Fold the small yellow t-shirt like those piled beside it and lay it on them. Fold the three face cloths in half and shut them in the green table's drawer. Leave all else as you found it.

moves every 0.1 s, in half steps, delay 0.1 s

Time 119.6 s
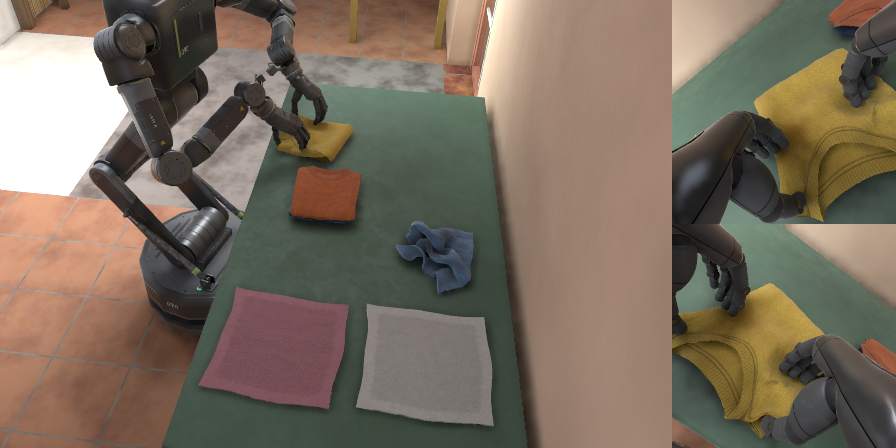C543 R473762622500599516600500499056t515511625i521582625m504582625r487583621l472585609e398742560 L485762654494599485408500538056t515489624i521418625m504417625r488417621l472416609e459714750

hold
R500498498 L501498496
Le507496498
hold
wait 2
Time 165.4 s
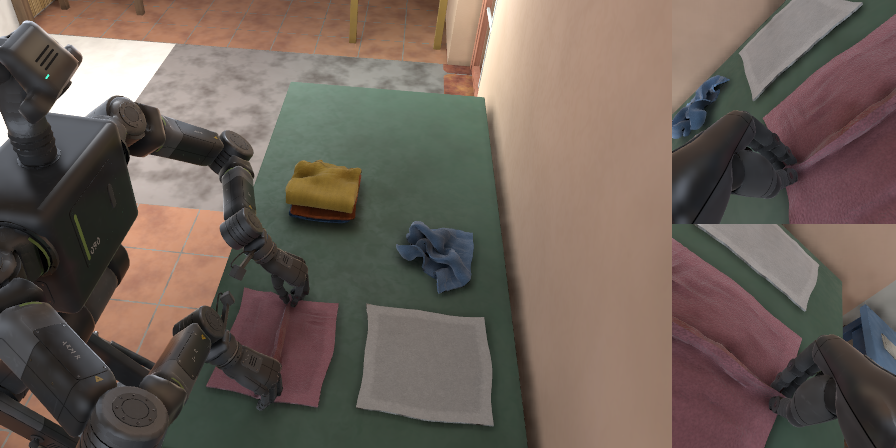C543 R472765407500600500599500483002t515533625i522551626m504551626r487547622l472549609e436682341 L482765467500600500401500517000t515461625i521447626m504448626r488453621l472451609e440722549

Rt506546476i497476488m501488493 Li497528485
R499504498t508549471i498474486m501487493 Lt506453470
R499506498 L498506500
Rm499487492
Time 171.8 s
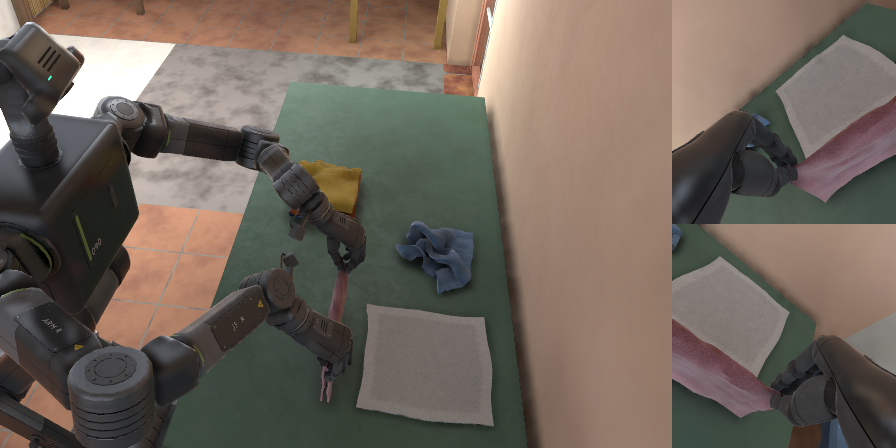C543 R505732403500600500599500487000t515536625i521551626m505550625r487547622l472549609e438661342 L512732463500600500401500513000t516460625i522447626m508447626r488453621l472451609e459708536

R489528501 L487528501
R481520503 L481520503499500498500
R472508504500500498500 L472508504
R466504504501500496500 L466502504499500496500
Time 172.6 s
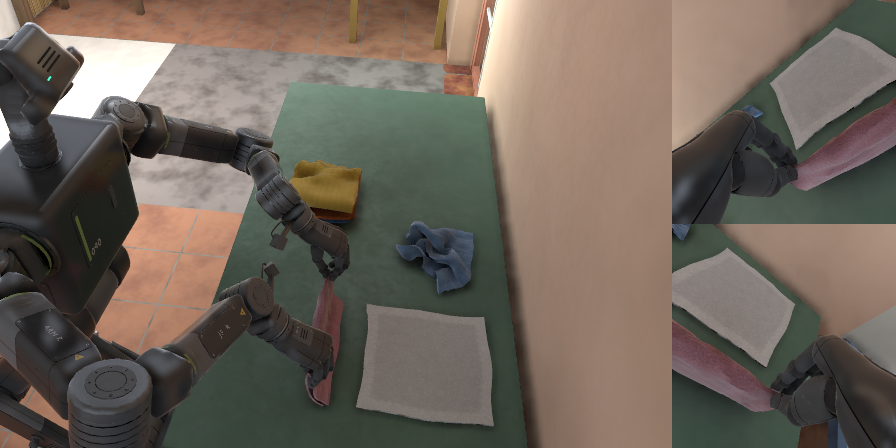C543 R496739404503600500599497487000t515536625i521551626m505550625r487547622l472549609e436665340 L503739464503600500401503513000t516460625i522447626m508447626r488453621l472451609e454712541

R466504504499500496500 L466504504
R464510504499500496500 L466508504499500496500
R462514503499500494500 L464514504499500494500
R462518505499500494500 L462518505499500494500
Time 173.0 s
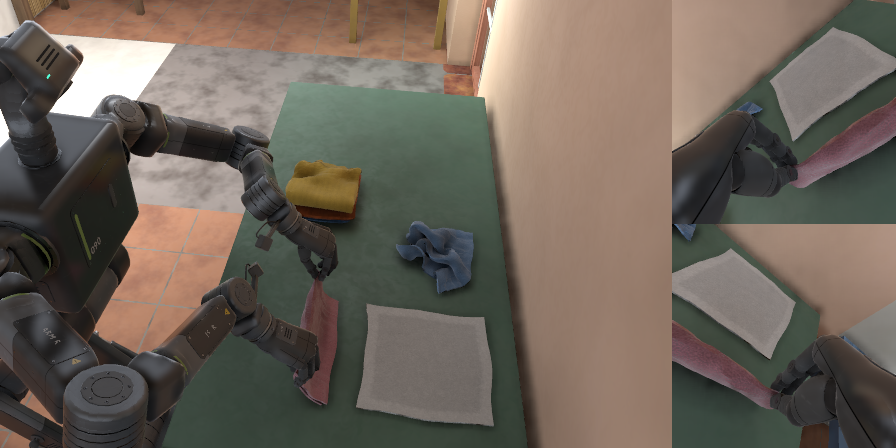C543 R490740405506600499599494487000t515536625i521551626m505550625r487547622l472549609e435667339 L498740465505600499401506513000t516460625i522447626m508447626r488453621l472451609e452713543

R462518505499500494500 L462518505499500494500
R464518505499500494500 L464516505499500494500
R464518505499500494500e500516500 L464518505499500494500
R466520504498500493500 L466520504499500494500
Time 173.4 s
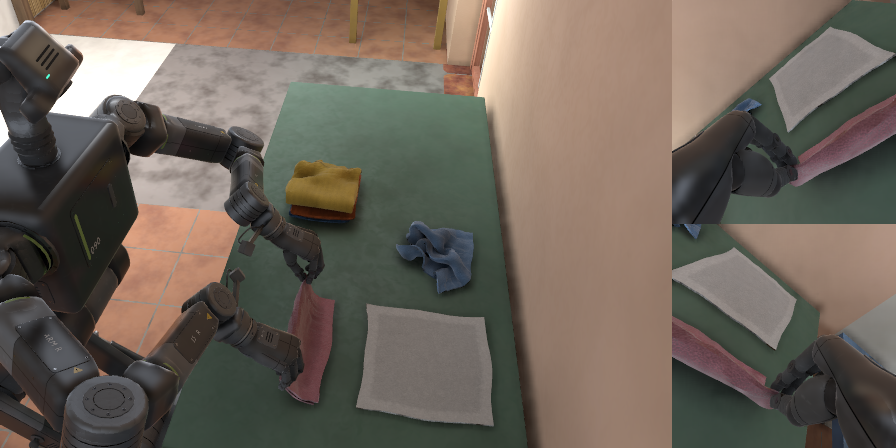C543 R483744406510599499599490487000t515536625i521551626m505550625r487547622l472549609e434671337 L490744466510599498401510513000t516460625i522447626m508447626r488453621l472451609e447716546

R468524504498500493500 L468524504499500494500
R472524504499500494500 L470526503499500494500
R472526504499498494500 L472526504499500494500
R472526504499500494500 L472526504499500494500
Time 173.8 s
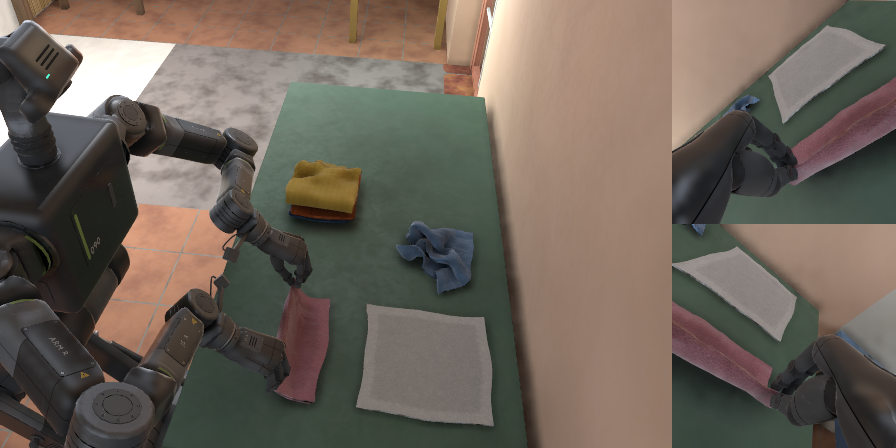C543 R477749407515599498598485487000t515536625i521551626m505550625r487547622l472549609e434675338 L484749467515599498402515512000t516460625i522447626m508447626r488453621l472451609e443719548

R470526503499500494500 L472524504499500494500e481510512
R472526504499500494500 L472528504499500494500e481510510
R475528502499500494500 L475528502498500491500e479512509
R477530503498500493500e504528509 L477530503498500491500
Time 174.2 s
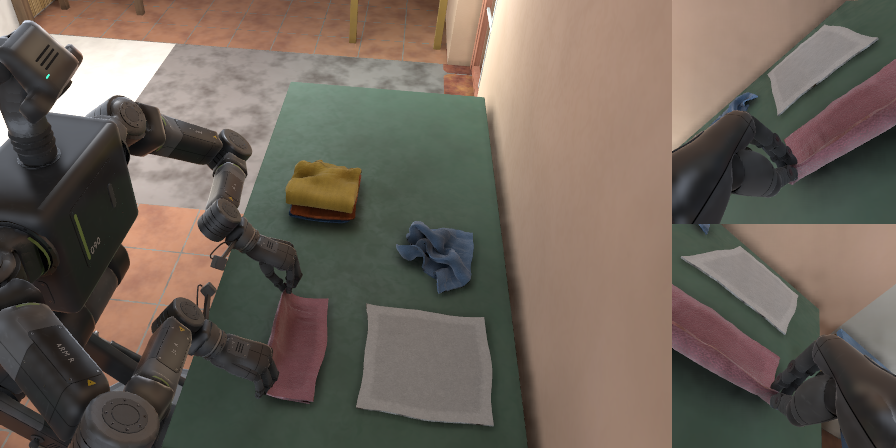C543 R471755407520598498597480487000t515536625i521551626m505550625r487547622l472549609e434683339 L478755467520598498403520512000t516460625i522447626m508447626r488453621l472451609e437723551

R477528503498500493500e505526512 L477528503499500494500
R485516502499500494500 L485516502
hold
L500498500
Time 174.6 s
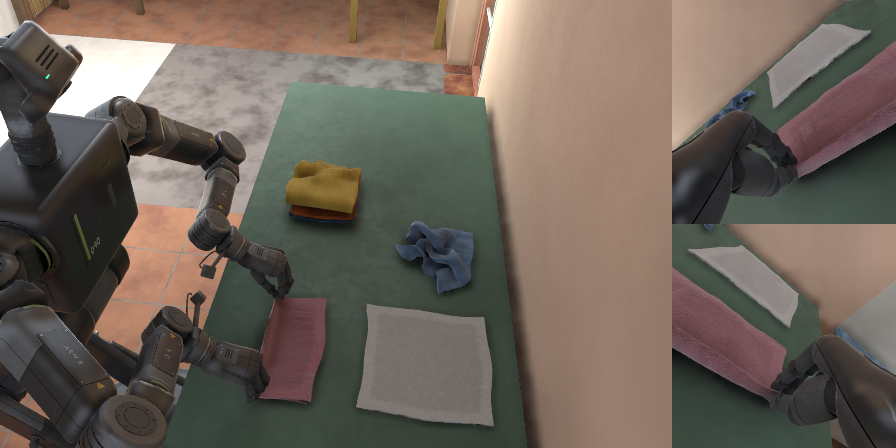C543 R468760408524597497596476488000t515536625i521551626m505550625r487547622l472549609e435687340 L475760468523597497404523512000t516460625i522447626m508447626r488453621l472451609e434724551

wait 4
L500498500
hold
hold
R498504500500500502500 L500504500
R496510499501500504500 L498508500500500502500
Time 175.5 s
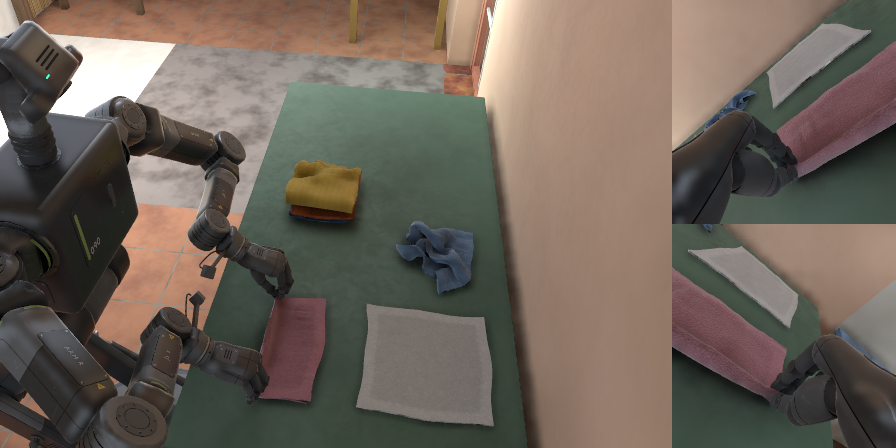C543 R467760408524597497596476488000t515536625i521551626m505550625r487547622l472549609e435687340 L475760468523597497404523512000t516460625i522447626m508447626r488453621l472451609e434724551

R496512501501500506500 L496512499
R496510499 L496510499501500502500
R498506500500498502500 L496506499501500502500
hold
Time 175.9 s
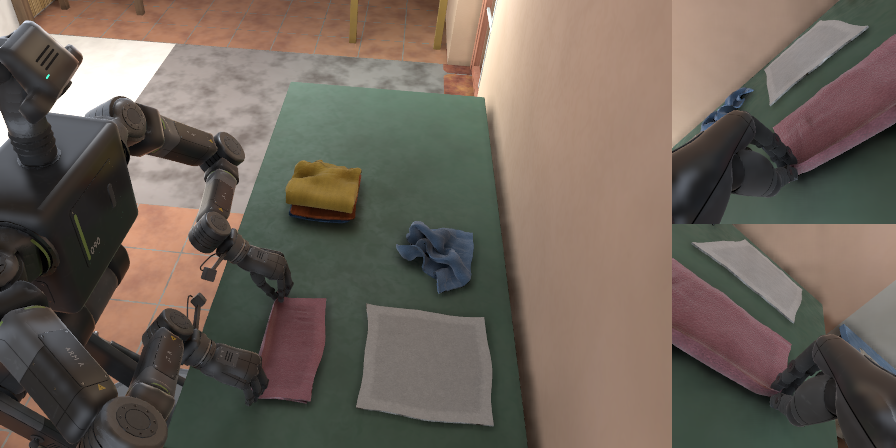C543 R467762408521598497597479488000t515536625i521551626m505550625r487547622l472549609e435688340 L475762468522598497403522512000t516460625i522447626m508447626r488453621l472451609e434725551

hold
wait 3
R502498500
hold
hold
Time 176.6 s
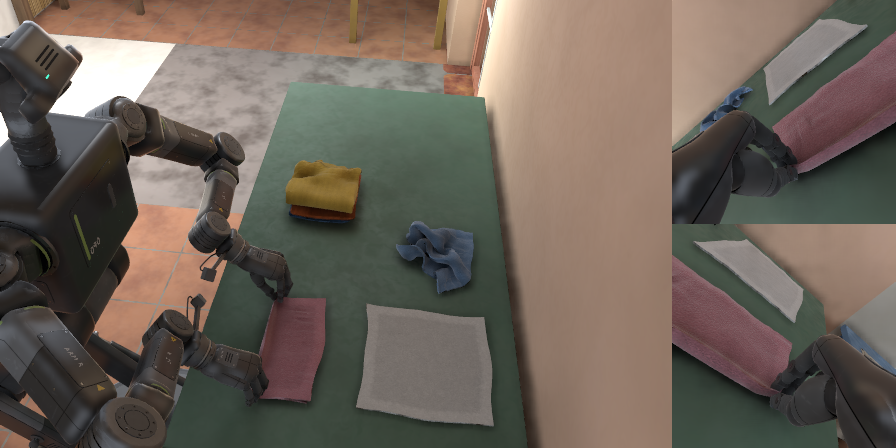C543 R467762408521598497597479488000t515536625i521551626m505550625r487547622l472549609e435688340 L474762467521598497403521512000t516460625i522447626m508447626r488453621l472451609e434725551

hold
R498500501501500504500t506542476i497476488m500490494r500502500l500502501 L498502501499500504500t505458475i497524488m497512493r500497501l500498501
R494500501502500507500t503522490i499496498m499502498r499511501l498509502 L496502501501500506500t502480490i499506497m497501497r499491501l498491501
R494498501502502509500t501496499i500513500m500517501r500521500l499518501 L493500502502500509500t499508498i499489499m497487499r499481501l499482501
R494498501500500508500t500486500i500519499m501520500r499524501l500519500 L494498501502500509500t499518500i499483499m497483500r500480500l500481500
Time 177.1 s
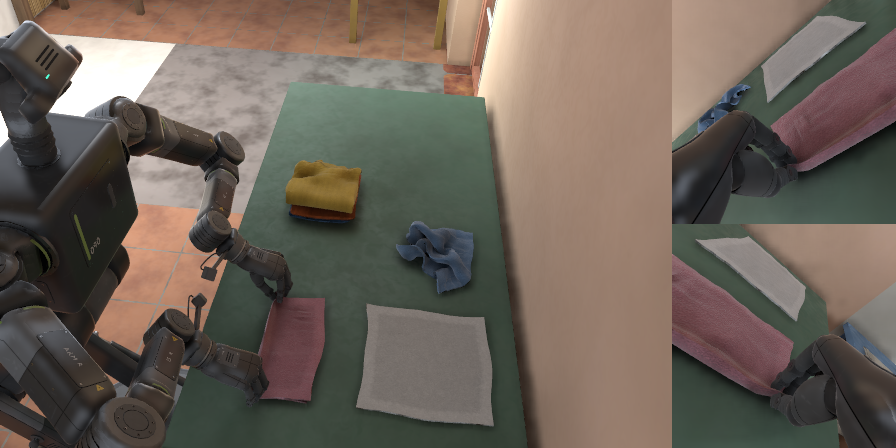C543 R466763408518598498598482488001t515538624i521554626m503553625r487553622l471555610e434688340 L474763468518598497403519513000t516460624i522445626m507446625r487448622l471445610e434725551

R494498501500500508500t500481501i500519498m501518500r501514499 L494498501500500508500t499521500i499483498m497482500
R492498500502500509500t500486501i500512499m500508500r501506499l501508499 L494498501500500508500t500515501i500489500m498490501r501491499l501493499
R491498502502500509500t500495500i500503500l501504499 L494498501502500509500t500505500i500497500m500497500l501496499
R494500501500500508500m500499500 L494498501502500509500r500498500
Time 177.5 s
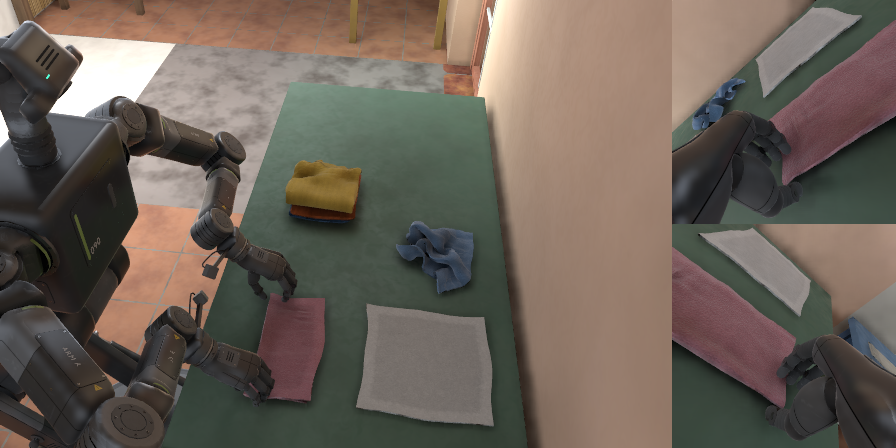C543 R465763408512599499599488488036t515522624i521573625m504572625r488571622l472572610e434686339 L472763468512599498402512513037t515479624i521427625m503427625r488429622l472429610e435724551

R494500501501500506500t500501500 L494500501500498508500t500499500
R494498501502500507500e502490500 L494500501500498508500t500499500m500501500
R493498502502500509500 L494500501502500509500
R494498501502500509500 L494498501502500509500
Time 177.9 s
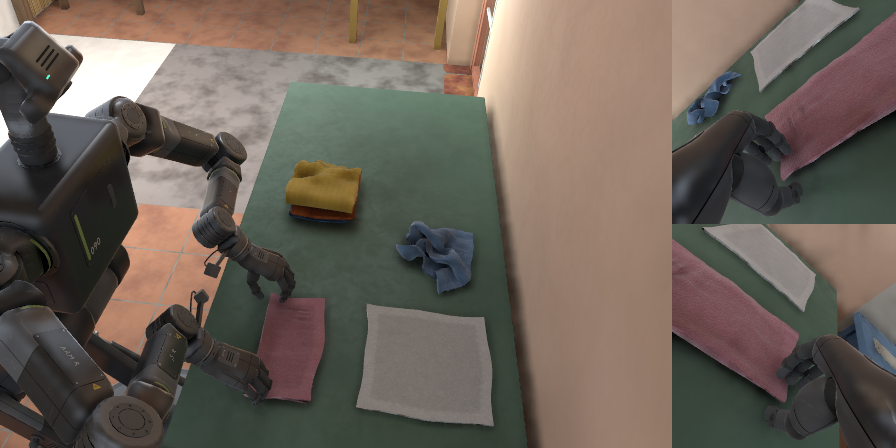C543 R463763409506600500599494488034t515522624i521572625m504571625r488572621l472573609e435684339 L471763468505600499401506512035t515478624i521428625m504428625r488428622l472427609e436724550

R489498501501500511500 L489498501501500511500
R485496501501500513500 L485496502501500513500
R483494502501500515500 L483494502501500513500
R485490502502500515500 L485490502503500513500
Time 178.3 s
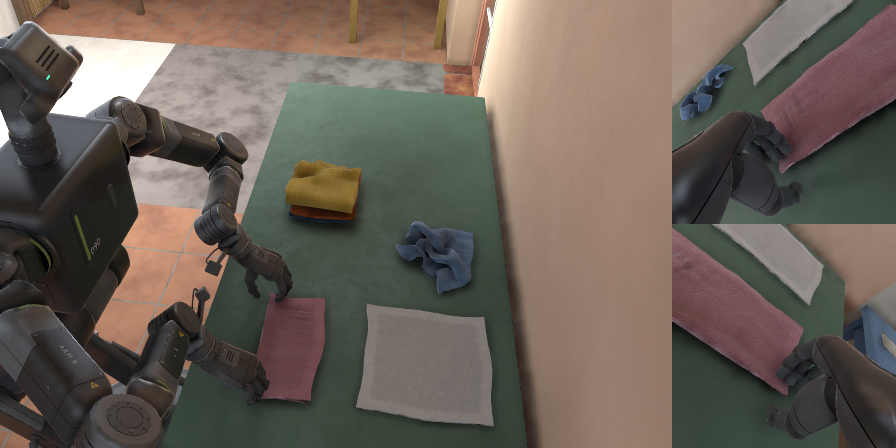C543 R460762409497600500599503487034t515522624i521572625m504571625r488572621l472573609e434683339 L468762469497600500401497512035t515478624i521428625m504429625r488428622l472427609e436724550

R494476501 L494476501502500509500
R504458499 L506458499e522482495
R511448499 L511448499
R515446498 L515444499
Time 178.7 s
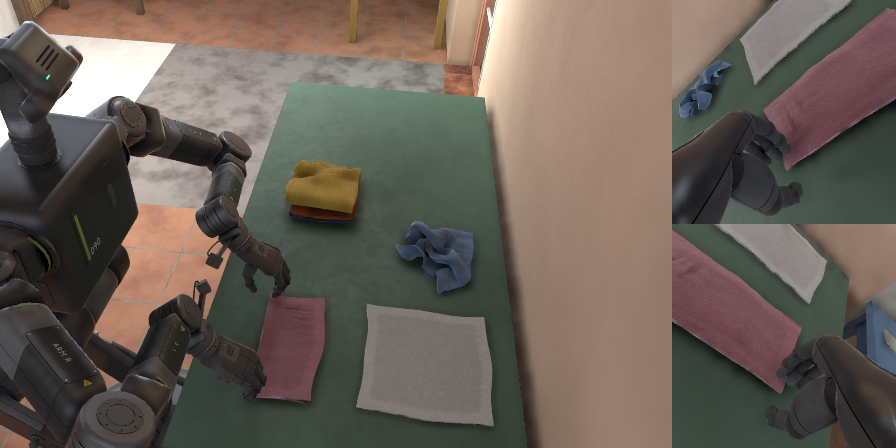C543 R460755409493600502599507488034t515522624i521572625m504571625r488572621l472573609e434678337 L468756469493600501401493512035t515478624i521428625m504429625r488428622l472427609e440721549

R524448496499500498500e499458496 L524448496500500498500
R536448495499500496500 L536448495499500496500
R542450496499500494500 L543450494499500494500
R545448494499500494500 L545448494499500494500
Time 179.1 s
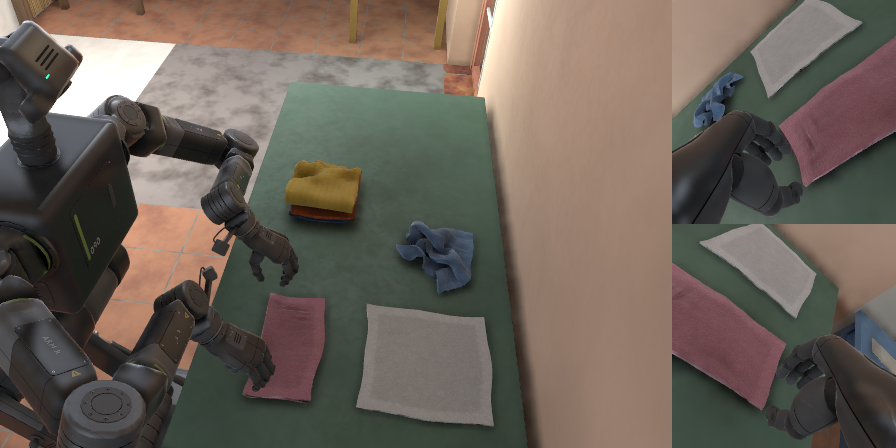C543 R467745408496600501599504488034t515522624i521572625m504571625r488572621l472573609e433670336 L475745468496600500401496512035t515478624i521428625m504429625r488428622l472427609e445718546

R543448494498500493500 L543450494499500494500
R538452495499500494500 L540452495499500494500
R523470497499500496500 L523468497
R511486499 L508486500499500498500
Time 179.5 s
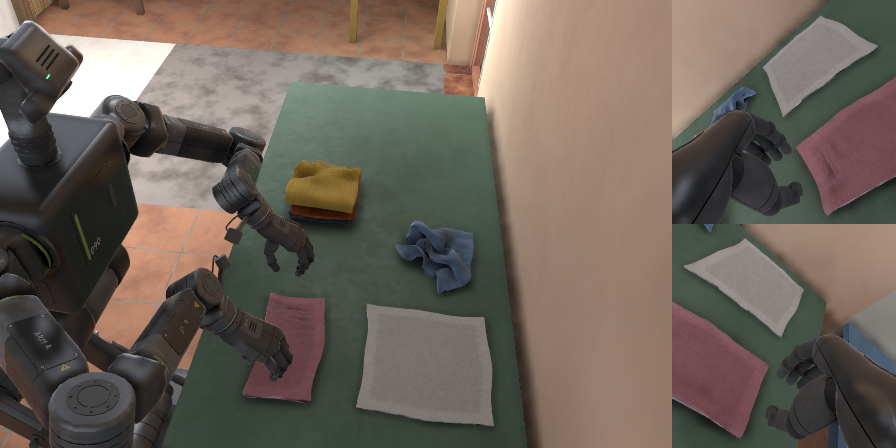C543 R474737407499600501599501488034t515522624i521572625m504571625r488572621l472573609e432666336 L482737467499600500401499512035t515478624i521428625m504429625r488428622l472427609e449715544

L498498500
hold
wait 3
R496500501
L496500501
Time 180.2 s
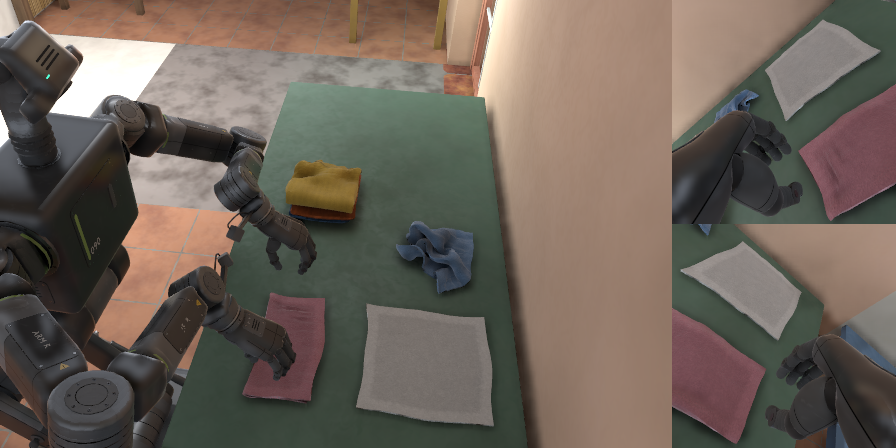C543 R475736407500600500599500487034t515522624i521572625m504571625r488572621l472573609e432665336 L483736467500600500401500512035t515478624i521428625m504429625r488428622l472427609e450715544

hold
R498498500
hold
hold
B503499502
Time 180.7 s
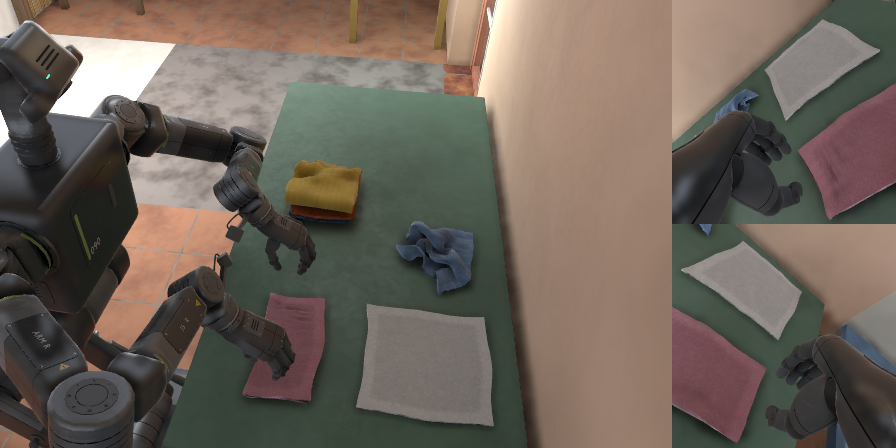C543 R475736407500600500599500487034t515522624i521572625m504571625r488572621l472573609e432665336 L482737467500600500401500512035t515478624i521428625m504429625r488428622l472427609e450715544

B512500507
B519501512
B519501511
hold
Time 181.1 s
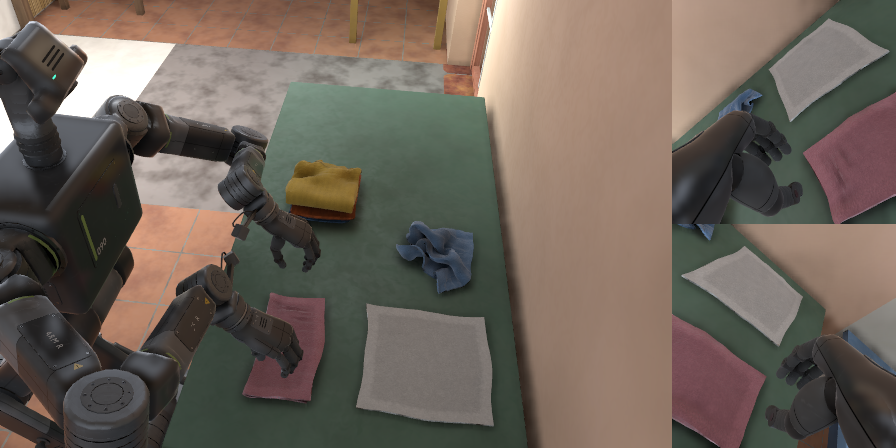C543 R480736408500600500599500490034t515522624i521572625m504571625r488572621l472573609e438665336 L486736468500600500400500510035t515478624i521428625m504429625r488428622l472427609e452715545

hold
L487492501
hold
hold
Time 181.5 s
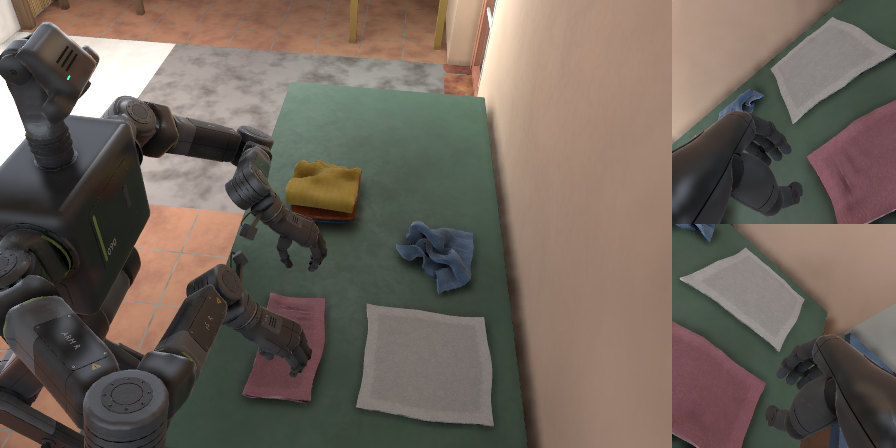C543 R482736409500600500600500490034t515522624i521572625m504571625r488572621l472573609e442665336 L488736469500600500400500509035t515478624i521428625m504429625r488428622l472427609e454715545

hold
hold
hold
hold
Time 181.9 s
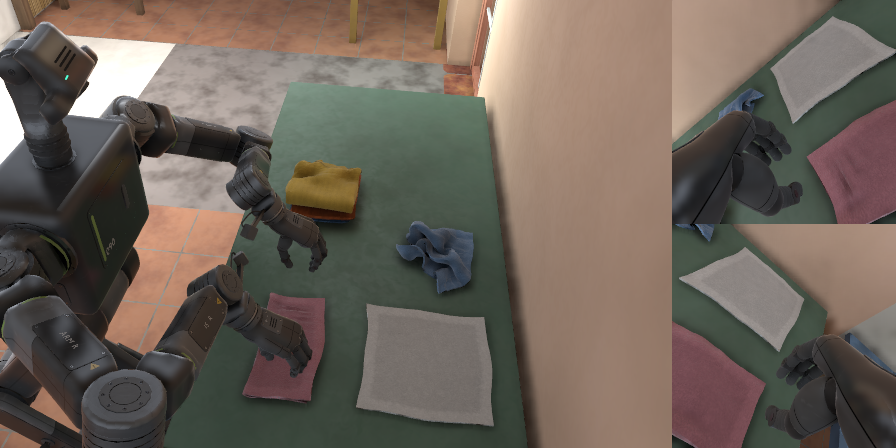C543 R483737409500600500600500490034t515522624i521572625m504571625r488572621l472573609e442665336 L489737469500600500400500509035t515478624i521428625m504429625r488428622l472427609e454715545

hold
R531500493t500497500i500503500m500503500r500503500l500503500 L532500494t500503500i500497500m500497500r500497500l500497500
R565502487500502500500 L569502486500502500500
R585504482l500503500 L589504483i500498500l500497500
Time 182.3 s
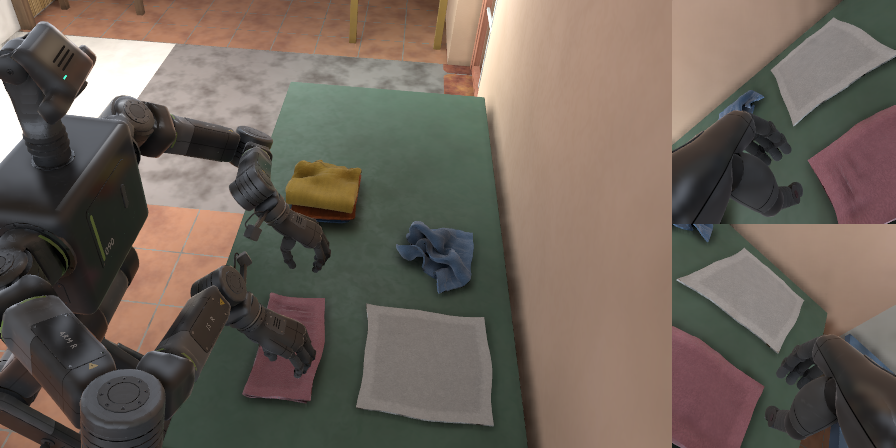C543 R486737408500600500599500490036t515521624i521573625m504573625r488573622l472575609e442665336 L492737468500600500400500509037t515479624i521427625m504427625r488427622l472425609e454715545

R587504482e513498515 L589502483500502498500
R584502484500502498500e513496514 L587502482500502498500
R582500483e516498518 L587500482
R580504485500502498500 L584504484499502498500
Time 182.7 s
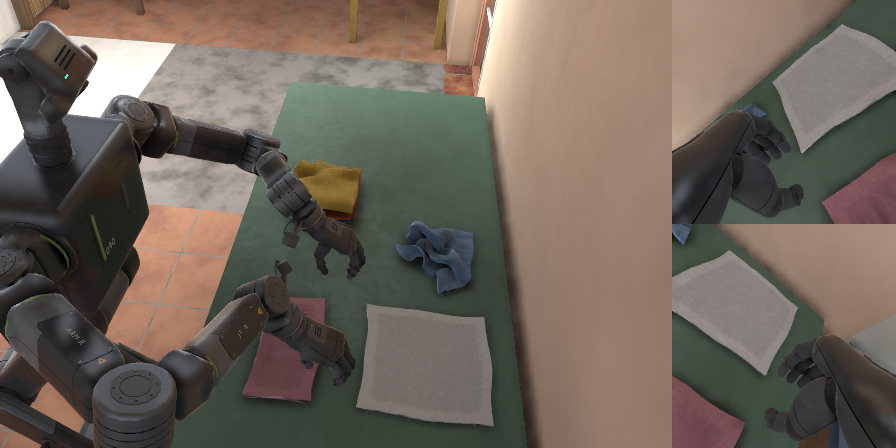C543 R504738404499600500599501489040t515520624i521574625m504574625r488575622l472577609e444665339 L511738464499600500401499511040t515481624i521426625m504426625r488425622l472423609e459712539

R580502485 L584500484499502498500
R573508487 L578506486
R568510490 L571510489
R564514493e525510533 L564514493
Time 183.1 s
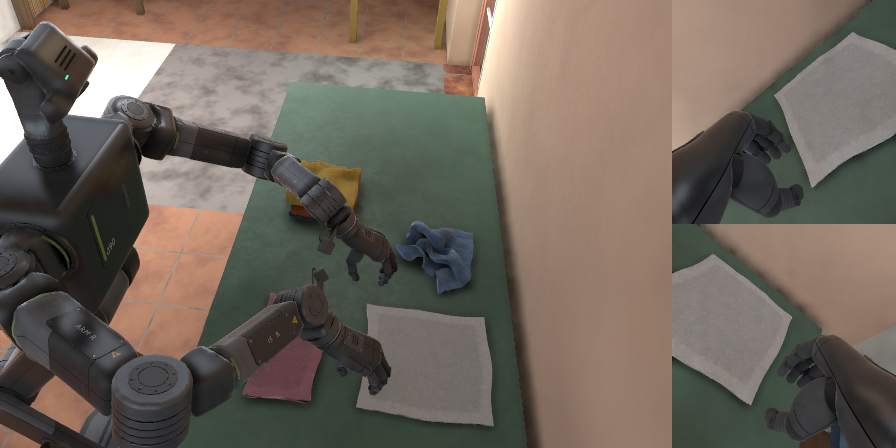C543 R520739401500600500599501488040t515520624i521574625m504574625r488575622l472577609e448667343 L528739461500600500401500512040t515481624i521426625m504426625r488425622l472423609e464710532

R562514492 L562514492e518488469
R562512491499502498500 L562514492
R558512492 L559512494
R536508496 L536508495
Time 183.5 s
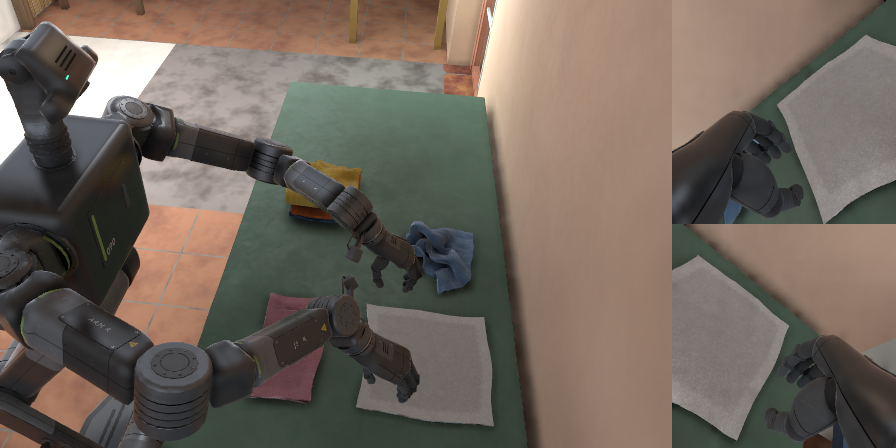C543 R533743400500600500599500487040t515520624i521574625m504574625r488575622l472577609e453669350 L541743460500600500401500512040t515481624i521426625m504426625r488425622l472423609e468708525

R513502499
hold
hold
R498496500500500500500
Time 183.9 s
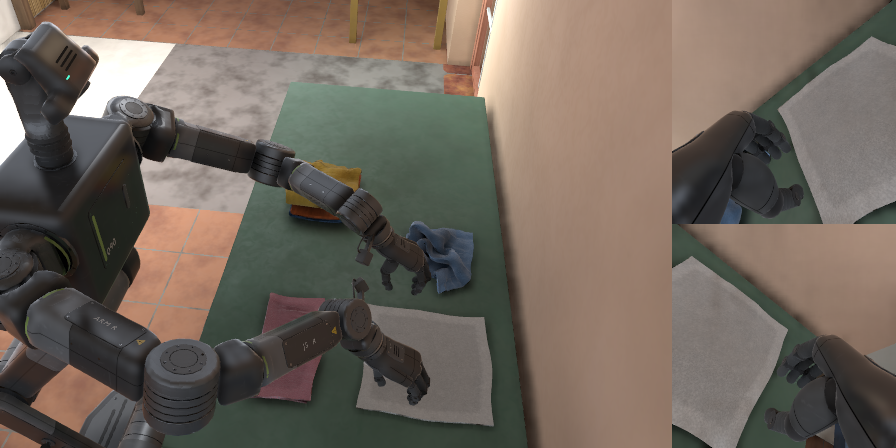C543 R536744399500600500599500487040t515520624i521574625m504574625r488575622l472577609e454671353 L544743459500600500401500512040t515481624i521426625m504426625r488425622l472423609e469708522

L500500502
hold
R508508500 L508508500
R525522498 L526522496
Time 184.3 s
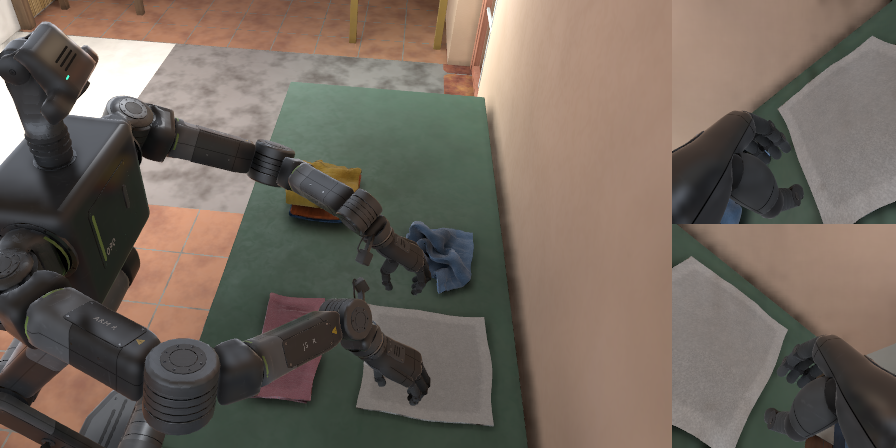C543 R537744399500600500599500487040t515520624i521574625m504574625r488575622l472577609e455672353 L545744459500600500401500512040t515481624i521426625m504426625r488425622l472423609e469708522

R542536496 L543536494500502500500
R549540494 L549540494
R549540494 L549540494
R547538495 L547538495
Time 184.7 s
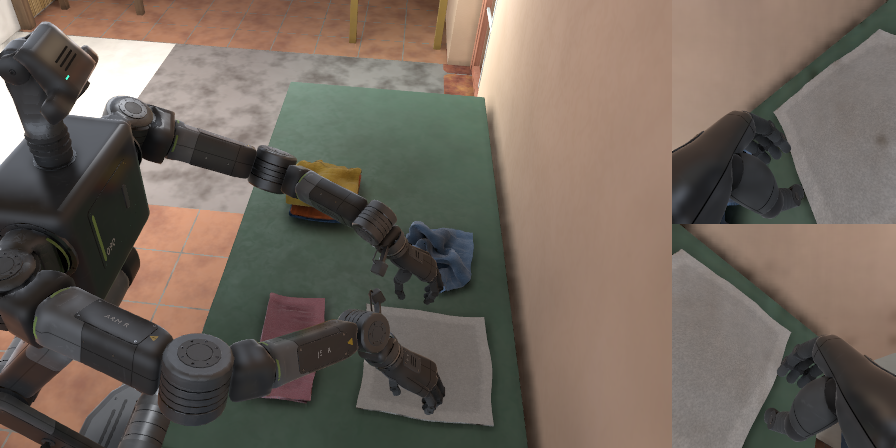C543 R546751398500600500599500487040t515520624i521574625m504574625r488575622l472577609e457677359 L553751458500600500401500513040t515481624i521426625m504426625r488425622l472423609e470708516

R536534496 L538534497
R519526497 L521526499
R509520498 L509520498
R504520499 L502518499
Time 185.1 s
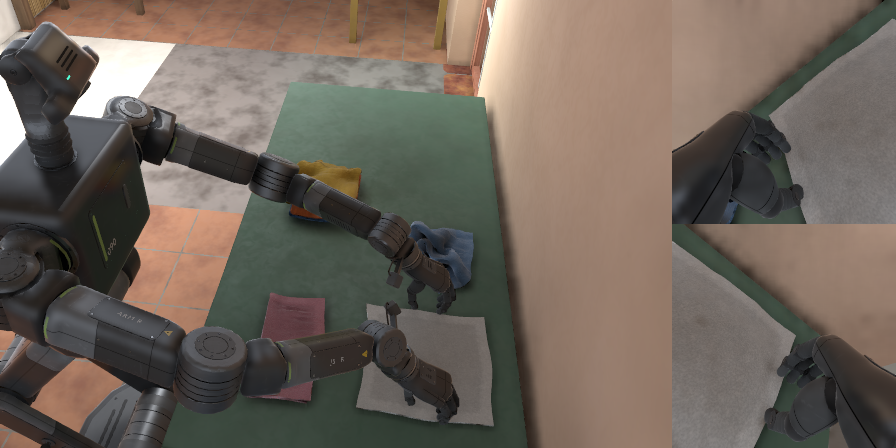C543 R553759397500600500599500487040t515520624i521574625m504574625r488575622l472577609e460685368 L560759457500600500401500513040t515481624i521426625m504426625r488425622l472423609e471707507

R504520501 L502520500502500500500
R504522499 L504520499
R502514500 L504516499
R500508500
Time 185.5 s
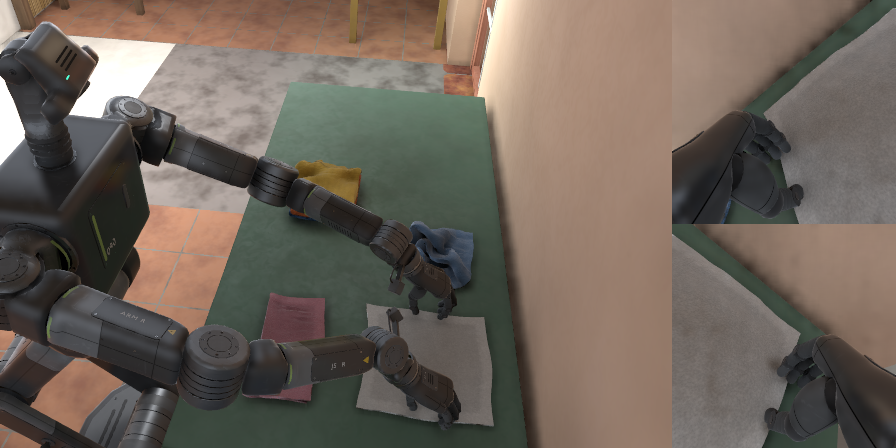C543 R554763397500600500599500487040t515520624i521574625m504574625r488575622l472577609e460688371 L562763457499600500401499513040t515481624i521426625m504426625r488425622l472423609e471707503

R498498500
hold
hold
hold
